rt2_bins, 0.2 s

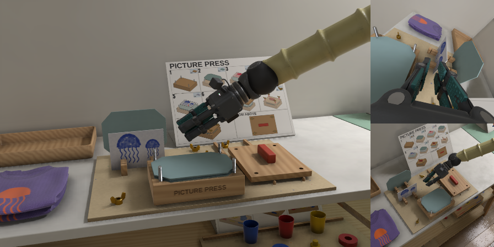R 853 84 122, 17 83 -53, 98 -10 16, 21. Base. Camera -13 318 376, 93 -25 -26, -26 -96 -4

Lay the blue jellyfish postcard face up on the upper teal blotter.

0 153 126 113 132 151 132 207 128 128 128
